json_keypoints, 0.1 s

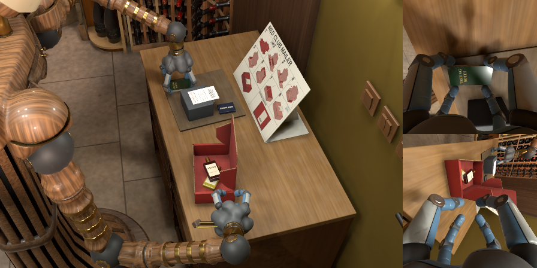R 569 -243 959, 21 84 -50, 77 17 61, 45, tips 0 -33 179, 33 0 178, 0 32 179, -33 0 179. L 550 475 828, 0 0 -100, 76 65 0, 94, tips 0 57 179, 59 -1 179, 0 -57 179, -59 0 179. Base. Camera 273 -1051 2329, 15 62 -77, 97 -25 0
{"right": {"points": [543.8, -343.6, 1019.3, 544.1, -248.5, 939.3, 594.5, -237.4, 979.3], "thumb": [0.0, -32.6, 178.9], "index": [32.6, 0.1, 178.5], "middle": [-0.2, 32.3, 178.6], "ring": [-32.7, 0.1, 178.9]}, "left": {"points": [549.6, 475.4, 948.2, 593.1, 512.2, 828.1, 506.3, 437.9, 828.2], "thumb": [0.0, 56.6, 178.9], "index": [59.1, -0.7, 178.7], "middle": [-0.2, -57.3, 178.8], "ring": [-59.1, 0.0, 179.0]}, "base": [0.0, 0.0, 0.000]}

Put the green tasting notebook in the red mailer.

{"right": {"points": [543.9, -343.4, 1019.0, 544.2, -248.2, 939.0, 594.6, -237.1, 979.1], "thumb": [0.0, -32.5, 179.0], "index": [32.4, 0.0, 178.5], "middle": [-0.1, 31.8, 178.7], "ring": [-32.3, 0.2, 179.2]}, "left": {"points": [549.3, 475.4, 945.2, 589.6, 509.6, 825.3, 509.3, 441.0, 825.2], "thumb": [0.0, 51.5, 178.9], "index": [54.2, 0.3, 178.7], "middle": [-0.2, -52.4, 178.8], "ring": [-54.2, 0.0, 179.0]}, "base": [0.1, 0.1, 0.000]}
